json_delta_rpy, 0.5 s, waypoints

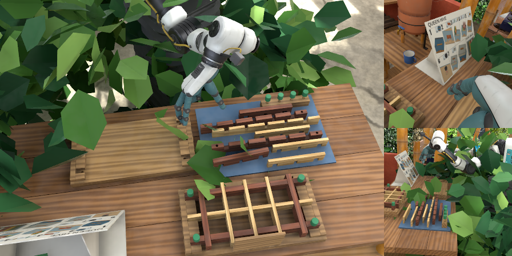R 618 -319 302, 38 -9 -92, -23 -97 0, 96, tips 15 -12 123, 24 105 124, 6 106 125, -10 40 66, -21 39 60. Base. Camera 1111 -684 1172, -45 30 -84, 59 80 -4

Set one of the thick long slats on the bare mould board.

{"arm": {"position": {"x": -1.1, "y": 1.5, "z": 0.9}, "rotation": {"roll": 0.0, "pitch": -0.1, "yaw": 0.0}, "thumb": {"thumb_x": -0.1, "thumb_y": 0.3, "thumb_z": 0.1}, "index": {"index_x": 0.1, "index_y": 0.0, "index_z": 0.0}, "middle": {"middle_x": -0.6, "middle_y": 0.0, "middle_z": 0.0}, "ring": {"ring_x": -0.1, "ring_y": 0.1, "ring_z": 0.6}, "little": {"little_x": -0.3, "little_y": -0.3, "little_z": 0.7}}, "base": {"forward": 29.6, "left": 70.0, "turn_left": 5.5}}
